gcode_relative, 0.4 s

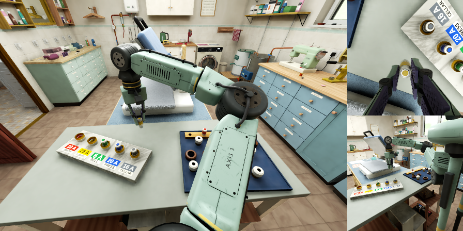R 673 144 165, 0 0 -100, -45 89 0, 20. Base. Camera 243 -1 504, 80 -1 -60, -1 -100 0

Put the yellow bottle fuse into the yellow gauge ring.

G91 G1 X-9.1 Y96.7 Z-0.2 A0.0 B0.0 C0.0 S17.3
